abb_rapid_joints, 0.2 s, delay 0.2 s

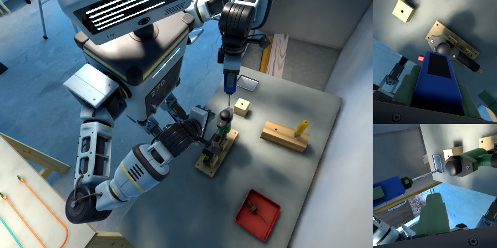R joints 93 56 -60 127 -67 56 -116, 388 -83 1111, -1 82 -57, 1 -57 -82, 0. L joints 135 22 -84 104 -63 98 -73, 389 50 1169, -3 -1 -100, 38 -92 0, 42. Torso joints 450. Base. Camera 594 -385 1673, -40 35 -85, 82 56 -15
T_ROB_R: MoveAbsJ [93.3,56.2,-60.4,126.6,-67.2,56.2,-116.3], vmax, fine, tool0;
T_ROB_R: g_MoveTo 0.0;
T_ROB_L: MoveAbsJ [134.8,22.2,-83.6,103.7,-63.1,98.5,-72.5], vmax, fine, tool0;
T_ROB_L: g_MoveTo 41.8;
Set_torso [450.2];
Set_base [0.0,0.0,0.0];

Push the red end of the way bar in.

T_ROB_R: MoveAbsJ [93.2,56.2,-60.4,126.6,-67.2,56.2,-116.4], vmax, fine, tool0;
T_ROB_L: MoveAbsJ [139.2,20.7,-88.7,102.7,-60.5,93.6,-43.8], vmax, fine, tool0;
T_ROB_L: g_MoveTo 31.9;
Set_base [0.1,0.0,0.0];
